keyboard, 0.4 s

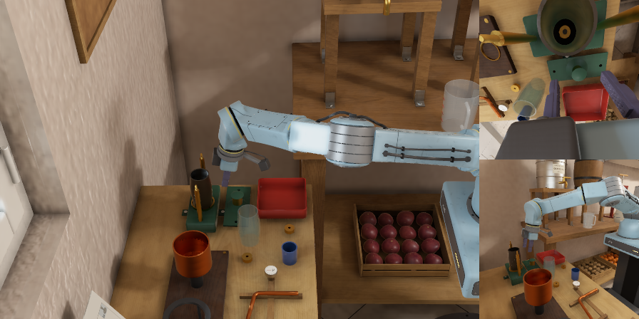R -103 1092 1280, -21 98 0, 0 0 100, 58. Camera 1224, -4 62 78, 100 6 0

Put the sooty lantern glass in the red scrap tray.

> a9 r24 s8 q2 l2 z9
